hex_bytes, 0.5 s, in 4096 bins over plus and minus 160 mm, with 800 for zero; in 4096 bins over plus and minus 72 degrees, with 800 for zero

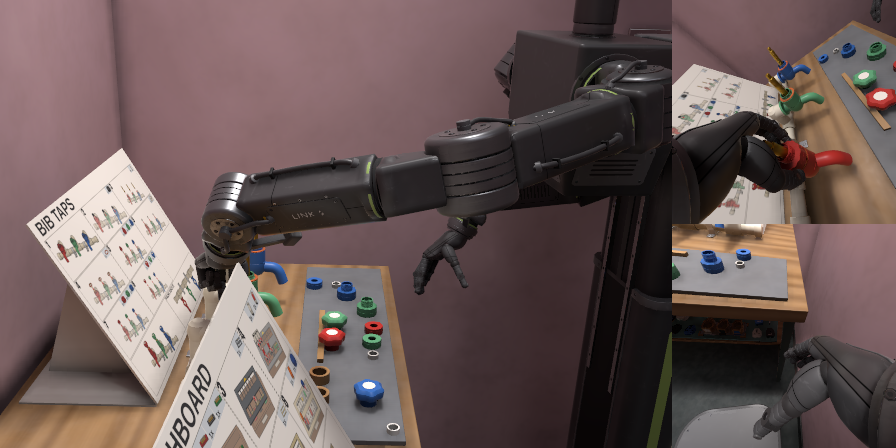R 231 595 1328, 8 84 -53, -88 31 36, 81, tips 13 -10 103, 18 89 104, 3 90 105, -11 90 102, -24 88 86. L -139 452 920, 1 100 -3, 34 -3 -94, 35, tips 16 -15 105, 22 -63 105, 6 -62 105, -9 -36 47, -18 -35 43. Camera 570, 1 33 94, 100 -3 0

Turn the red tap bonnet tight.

7FF7FC8008017FF7FF00080080080080080080080080080080080080080080080081781680280280B3958ED7E68018007F380B8008007FF80980180A82C7F9804817
